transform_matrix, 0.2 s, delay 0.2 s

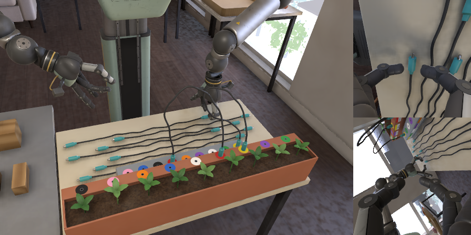R 449 -186 241, 27 85 -44, -41 -32 -86, 23, tips 0 -21 145, 23 102 129, 0 19 147, -23 103 129. L 429 189 23, -1 1 -100, 100 0 -1, 25, tips 0 22 129, 23 -103 129, 0 -20 131, -23 -99 132. Base. Camera 1162 -278 711, -70 32 -64, 36 93 7
right matrix: 0.872 -0.409 0.268 0.449 -0.411 -0.317 0.855 -0.186 -0.264 -0.856 -0.444 0.241; gripper: 0.023; thumb: 0.000 -0.021 0.145; index: 0.023 0.102 0.129; middle: 0.000 0.019 0.147; ring: -0.023 0.103 0.129
left matrix: 0.003 1.000 -0.008 0.429 1.000 -0.003 0.006 0.189 0.006 -0.008 -1.000 0.023; gripper: 0.025; thumb: 0.000 0.022 0.129; index: 0.023 -0.103 0.129; middle: 0.000 -0.020 0.131; ring: -0.023 -0.099 0.132
base: 0.000 0.000 0.000

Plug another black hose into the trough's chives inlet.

right matrix: 0.884 -0.390 0.256 0.449 -0.394 -0.332 0.857 -0.190 -0.250 -0.859 -0.448 0.241; index: 0.023 0.102 0.130
left matrix: 0.003 1.000 -0.008 0.429 1.000 -0.003 0.004 0.189 0.004 -0.008 -1.000 0.023; ring: -0.023 -0.103 0.129
